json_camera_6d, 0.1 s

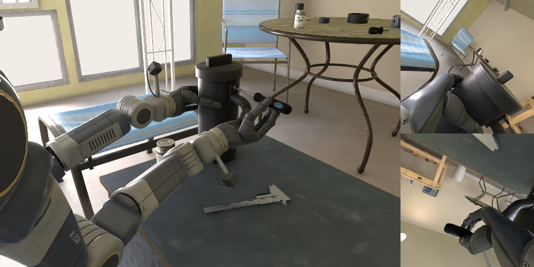R 159 -65 734, 59 -79 -16, 56 26 78, 16, tips 17 30 124, 26 60 125, 8 61 125, -10 43 56, -22 42 51. L 36 -99 894, 98 6 18, 14 41 -90, 96, tips 15 15 122, 21 -109 123, 4 -108 125, -13 -107 122, -28 -102 104. Camera 467, 0 -91 -42
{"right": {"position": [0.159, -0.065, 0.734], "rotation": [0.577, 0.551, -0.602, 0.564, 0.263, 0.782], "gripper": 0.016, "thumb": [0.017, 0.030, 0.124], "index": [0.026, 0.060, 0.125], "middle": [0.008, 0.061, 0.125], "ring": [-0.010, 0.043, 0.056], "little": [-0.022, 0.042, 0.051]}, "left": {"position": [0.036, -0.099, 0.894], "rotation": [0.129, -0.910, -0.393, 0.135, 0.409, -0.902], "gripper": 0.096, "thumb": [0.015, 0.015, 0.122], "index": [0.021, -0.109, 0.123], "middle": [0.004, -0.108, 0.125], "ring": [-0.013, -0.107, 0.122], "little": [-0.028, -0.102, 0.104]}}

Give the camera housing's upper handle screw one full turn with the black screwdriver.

{"right": {"position": [0.158, -0.066, 0.735], "rotation": [0.578, 0.550, -0.603, 0.565, 0.264, 0.782], "gripper": 0.000, "thumb": [0.020, 0.070, 0.104], "index": [0.021, 0.040, 0.117], "middle": [0.005, 0.041, 0.114], "ring": [-0.011, 0.042, 0.056], "little": [-0.021, 0.041, 0.051]}, "left": {"position": [0.036, -0.098, 0.894], "rotation": [0.129, -0.911, -0.392, 0.135, 0.408, -0.903], "gripper": 0.094, "thumb": [0.015, 0.005, 0.125], "index": [0.021, -0.106, 0.125], "middle": [0.004, -0.103, 0.126], "ring": [-0.013, -0.103, 0.123], "little": [-0.028, -0.102, 0.104]}}
